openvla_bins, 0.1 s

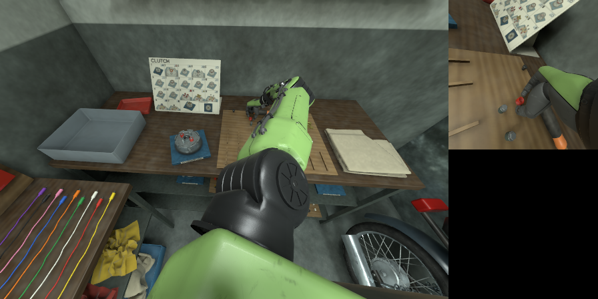R 160 -195 896, -1 62 78, -65 -60 47, 14, tips 15 27 124, 15 67 126, 6 43 74, -10 40 66. Base. Head -66 52. Camera 620, 0 -61 -79

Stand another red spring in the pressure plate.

128 128 128 128 128 128 37 128 128 128 128 128 128 128 128 128 128 128 128 128 128 128 128 128
